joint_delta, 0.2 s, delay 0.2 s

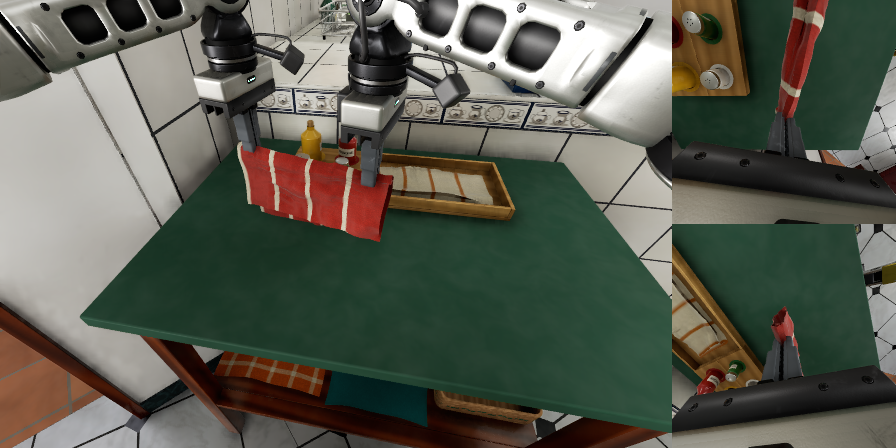R joints 100 -3 -82 62 -86 101 -15, 476 65 929, 2 0 -100, -99 16 -2, 2. L joints 104 45 -91 82 98 -100 -62, 508 266 930, 2 0 -100, -99 16 -2, 2. Torso joints 275. Base. Head 15 42. Camera 121 22 1155, 72 19 -67, 26 -97 0

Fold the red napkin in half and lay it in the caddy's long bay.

R506657493650458476451501 L503416507532472560641501 B500500500 E499500
